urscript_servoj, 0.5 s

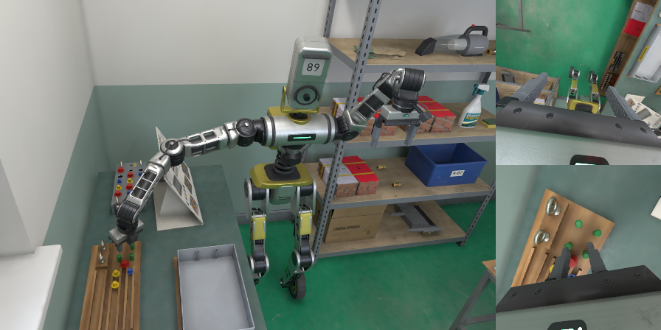R joints 62 79 -79 51 80 -81 115, 300 -704 79, -24 -18 -95, -63 78 1, 32. L joints 152 13 -134 56 -30 110 -152, 437 160 546, 0 0 -100, 0 -100 0, 110. Torso joints 435. Base. Camera 1326 -538 1109, -80 21 -56, 21 97 7
servoj([1.0783, 1.3781, -1.3766, 0.8841, 1.3993, -1.4192, 2.0065]) # right
rq_move(180) # right
servoj([2.6591, 0.2319, -2.3472, 0.9733, -0.5280, 1.9134, -2.6504]) # left
rq_move(0) # left
set_torso([0.435])
set_base([0.000, 0.000, 0.0000])

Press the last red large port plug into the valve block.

servoj([1.1029, 1.2055, -1.3603, 0.6546, 1.3392, -1.3779, 1.8528]) # right
set_base([0.000, 0.000, -0.0002])
